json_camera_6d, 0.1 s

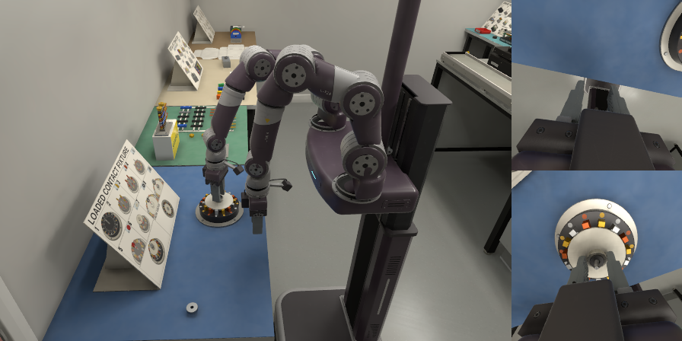R -132 86 1298, 1 83 56, 27 -54 80, 33. L 3 163 1107, -1 83 56, -7 -56 82, 41. Base. Camera 877, 0 -83 -56
{"right": {"position": [-0.132, 0.086, 1.298], "rotation": [-0.961, -0.149, 0.231, 0.275, -0.539, 0.796], "gripper": 0.033}, "left": {"position": [0.003, 0.163, 1.107], "rotation": [-0.997, 0.034, -0.065, -0.073, -0.562, 0.824], "gripper": 0.041}, "base": [0.000, 0.000, 0.000]}

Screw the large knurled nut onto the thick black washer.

{"right": {"position": [-0.132, 0.072, 1.289], "rotation": [-0.961, -0.149, 0.231, 0.275, -0.539, 0.796], "gripper": 0.033}, "left": {"position": [-0.007, 0.172, 1.097], "rotation": [-0.996, 0.045, -0.078, -0.090, -0.561, 0.823], "gripper": 0.049}, "base": [0.000, 0.000, 0.000]}
